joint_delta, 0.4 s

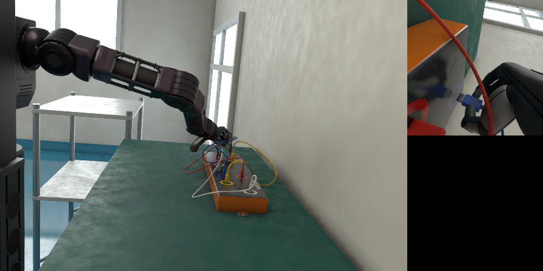R joints 25 78 -52 75 -4 -35 39, 457 -650 72, 7 -85 -53, 100 5 4, 6, tips 15 24 91, 15 49 93, 6 38 52, -9 37 46, -19 35 42. Torso joints 660. Base. Camera -858 -510 376, 98 -2 -20, -1 -100 9

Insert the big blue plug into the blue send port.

R494491502489485504512494t501515492i504483489m500500500r500500501l501500500 B500500500
